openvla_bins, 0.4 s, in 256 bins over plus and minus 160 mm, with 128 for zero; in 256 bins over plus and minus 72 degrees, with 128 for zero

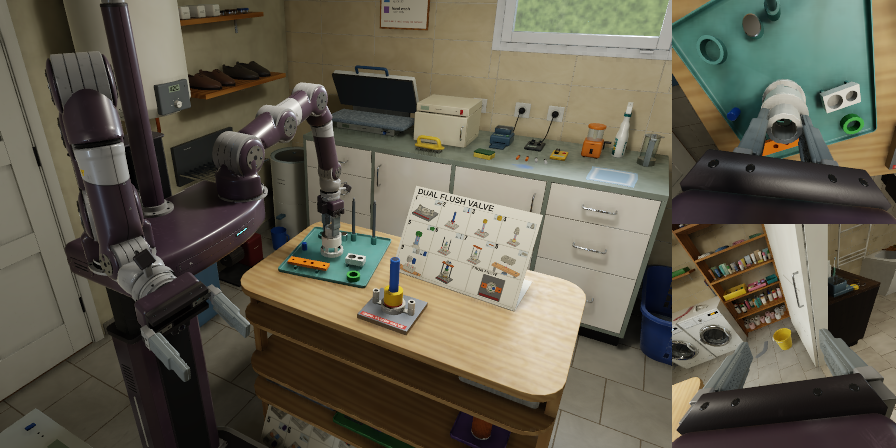R -173 175 694, 73 54 -41, -66 43 -61, 94. L -17 20 1729, 2 89 45, 60 35 -72, 43. Base. Camera 1746, -1 -89 -45

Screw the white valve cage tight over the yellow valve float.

128 128 128 128 128 128 255 149 103 72 127 139 134 88 128 128 128
